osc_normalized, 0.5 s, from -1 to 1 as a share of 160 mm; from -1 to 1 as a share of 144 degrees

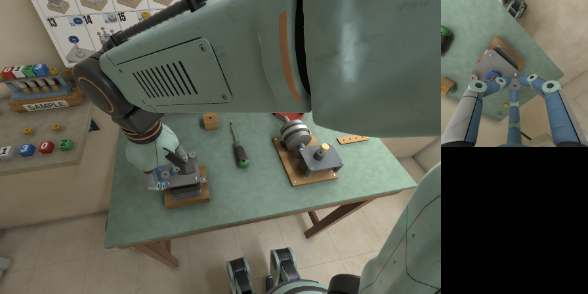R 295 275 162, 0 -1 -100, -21 98 -1, 17, tips 0 -16 146, 15 9 146, -15 8 146. Base. Camera 54 196 571, 57 -12 -81, -20 -98 0

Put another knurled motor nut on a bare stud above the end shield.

[-0.002, 0.012, -0.061, -0.002, 0.000, 0.003, 0.97, 0.000, 0.000, 0.000, 0.000, 0.000, 0.000, 0.000, 0.000, 0.000, 0.000, 0.000, 0.000]
